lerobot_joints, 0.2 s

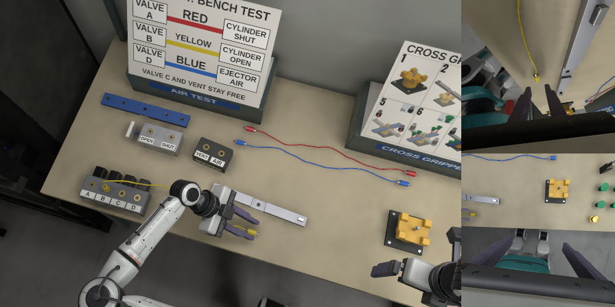R joints 128 23 -85 107 -50 97 -91, 301 -46 1118, 0 0 -100, 0 -100 0, 128. L joints 95 100 -106 113 130 -71 96, 317 317 902, 4 -71 -71, 100 6 0, 36. Torso joints 320. Base. Camera 130 309 2024, 31 13 -94, 39 -92 1
{"right_j1.pos": 128.2, "right_j2.pos": 22.6, "right_j3.pos": -85.0, "right_j4.pos": 107.2, "right_j5.pos": -50.2, "right_j6.pos": 96.9, "right_j7.pos": -91.2, "right_grip.pos": 100, "left_j1.pos": 95.2, "left_j2.pos": 100.3, "left_j3.pos": -105.8, "left_j4.pos": 113.4, "left_j5.pos": 130.4, "left_j6.pos": -71.4, "left_j7.pos": 95.5, "left_grip.pos": 28, "t1.pos": 319.6, "forward.pos": 0.0, "left.pos": 0.0, "turn_left.pos": 0.0}

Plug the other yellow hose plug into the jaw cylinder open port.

{"right_j1.pos": 128.2, "right_j2.pos": 22.6, "right_j3.pos": -85.0, "right_j4.pos": 107.2, "right_j5.pos": -50.2, "right_j6.pos": 96.9, "right_j7.pos": -91.2, "right_grip.pos": 100, "left_j1.pos": 93.8, "left_j2.pos": 99.7, "left_j3.pos": -107.4, "left_j4.pos": 112.6, "left_j5.pos": 130.3, "left_j6.pos": -69.3, "left_j7.pos": 93.2, "left_grip.pos": 28, "t1.pos": 319.6, "forward.pos": -0.2, "left.pos": 0.0, "turn_left.pos": 0.0}
